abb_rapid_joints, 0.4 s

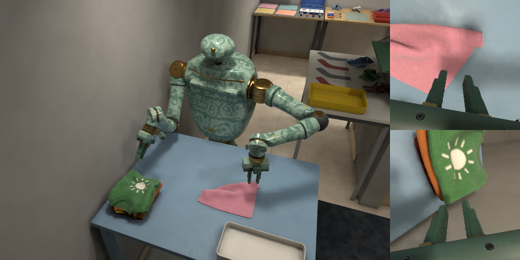R joints 42 -7 -13 107 33 -126 -43, 602 -147 160, 65 -5 -76, 76 13 64, 24. L joints 91 75 -91 119 109 -98 -73, 424 362 99, 7 4 -100, -52 86 0, 27. Torso joints 284. Base. Camera 1334 607 1072, -68 -41 -60, -51 86 -2
T_ROB_R: MoveAbsJ [41.6,-7.3,-13.4,107.4,32.6,-126.1,-42.9], vmax, fine, tool0;
T_ROB_R: g_MoveTo 24.4;
T_ROB_L: MoveAbsJ [91.0,74.9,-91.1,119.5,109.2,-98.1,-73.4], vmax, fine, tool0;
T_ROB_L: g_MoveTo 27.1;
Set_torso [283.8];
Set_base [0.0,0.0,0.0];

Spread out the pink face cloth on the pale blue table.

T_ROB_L: MoveAbsJ [91.7,71.2,-91.2,112.4,111.7,-99.4,-59.9], vmax, fine, tool0;
Set_base [-0.1,-0.2,0.0];
